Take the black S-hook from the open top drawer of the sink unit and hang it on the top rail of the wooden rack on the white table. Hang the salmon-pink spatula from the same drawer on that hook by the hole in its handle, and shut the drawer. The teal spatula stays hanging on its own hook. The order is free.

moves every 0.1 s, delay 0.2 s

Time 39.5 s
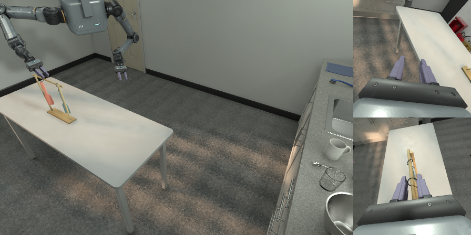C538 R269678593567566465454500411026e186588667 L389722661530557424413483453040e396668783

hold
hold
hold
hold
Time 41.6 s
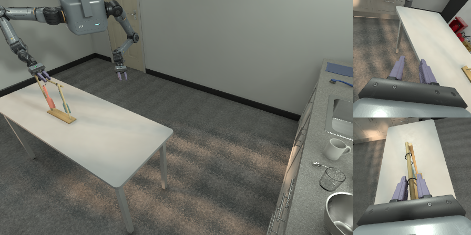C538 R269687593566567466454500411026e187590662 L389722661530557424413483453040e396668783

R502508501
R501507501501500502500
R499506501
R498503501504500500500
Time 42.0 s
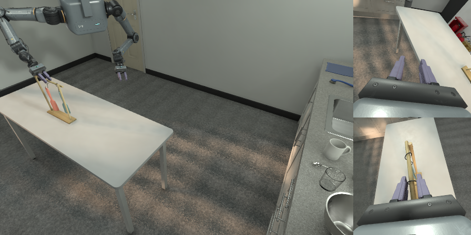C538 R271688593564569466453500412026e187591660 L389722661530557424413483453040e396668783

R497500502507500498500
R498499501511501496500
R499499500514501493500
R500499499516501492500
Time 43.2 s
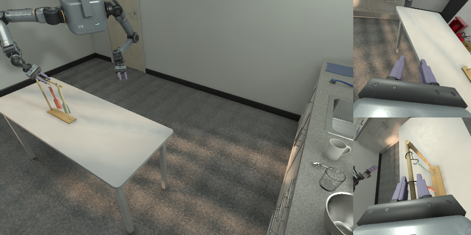C538 R270688593577563492456543421026e189593652 L389722661530557424413483453040e396668783

hold
hold
hold
hold
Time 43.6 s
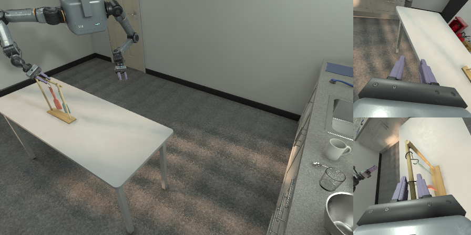C538 R270688593577563492456543421026e189593652 L389722661530557424413483453040e396668783

hold
hold
R500500500500500500529
hold
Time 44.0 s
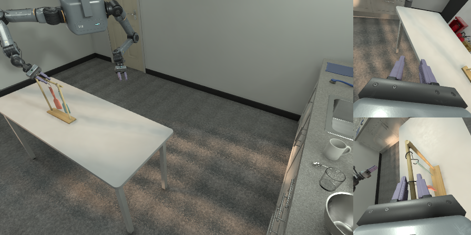C538 R270688593577563492456543421026e189593652 L389722661530557424413483453040e396668783

hold
hold
hold
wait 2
R497496500
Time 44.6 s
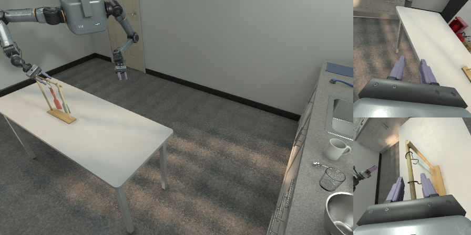C538 R270688593577563492456543421051e189593652 L389722661530557424413483453040e396668783

R492489501e496499513
R487480503498500501500
R482474505495500502500
R480471509489499504500
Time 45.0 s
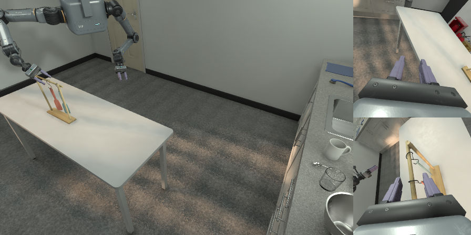C538 R269685593577563492456543421055e188592654 L389722661530557424413483453040e396668783

R481471513482499507500
R483473514480499508500
R486476512481499507500e503486547
R489482509485499505500e504492538
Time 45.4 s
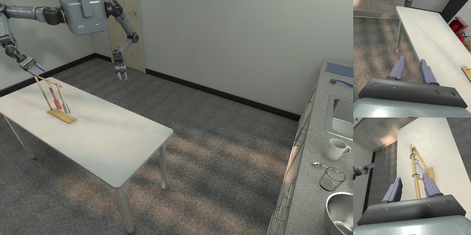C538 R260673597573566481454526415055e186585671 L389722661530557424413483453040e396668783

R493487506490500504500
R496492503494500502500
hold
hold
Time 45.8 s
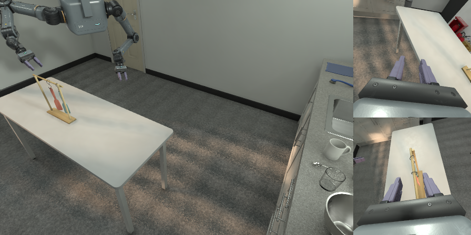C538 R255664601567566466454502411055e188580688 L389722661530557424413483453040e396668783

hold
hold
hold
hold
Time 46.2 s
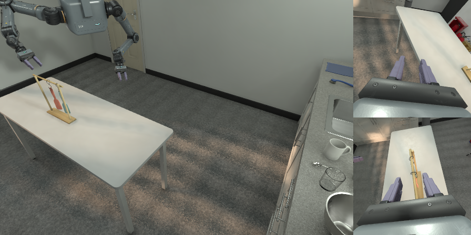C538 R255664601567566465454500411055e188580690 L389722661530557424413483453040e396668783

hold
hold
hold
hold
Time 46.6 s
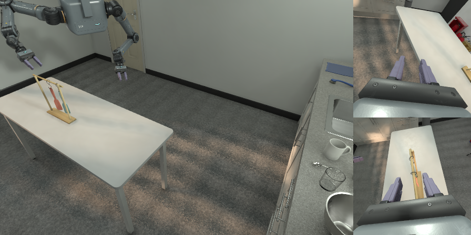C538 R255664601567566465454500411055e188580690 L389722661530557424413483453040e396668783

hold
hold
hold
hold
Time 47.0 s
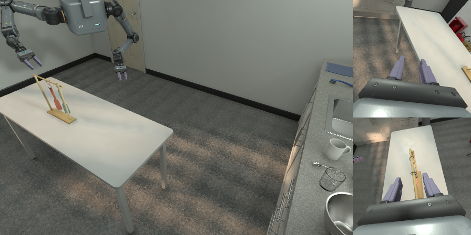C538 R255664601567566465454500411055e188580690 L389722661530557424413483453040e396668783

hold
hold
hold
hold
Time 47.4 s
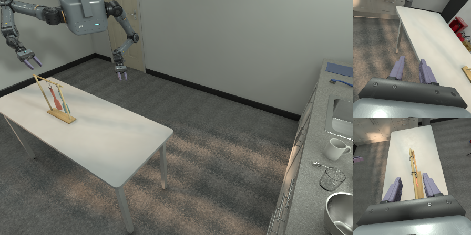C538 R255664601567566465454500411055e188580690 L389722661530557424413483453040e396668783

hold
hold
hold
hold
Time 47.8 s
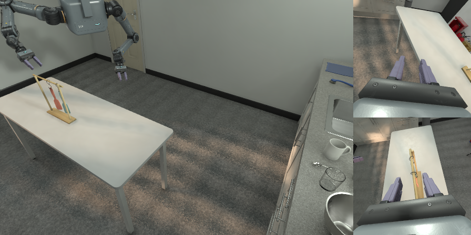C538 R255664601567566465454500411055e188580690 L389722661530557424413483453040e396668783

done
